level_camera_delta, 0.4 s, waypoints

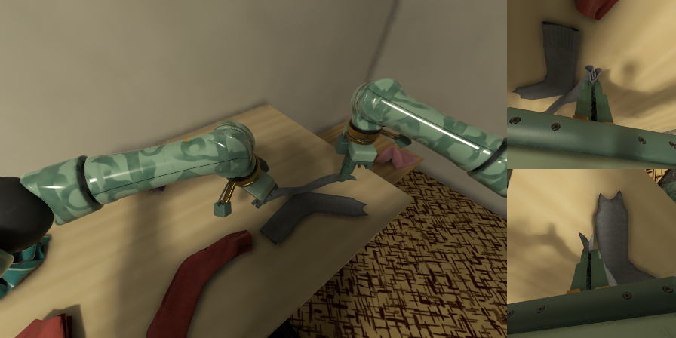R 243 419 401, 0 100 0, -10 0 -100, 3. L 16 420 332, 26 92 28, -73 0 68, 3. Base. Head -15 45. Camera 1286, 0 71 71, 100 0 0

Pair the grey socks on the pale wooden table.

R518524469499500500497 L518524470500500500497 B500500500
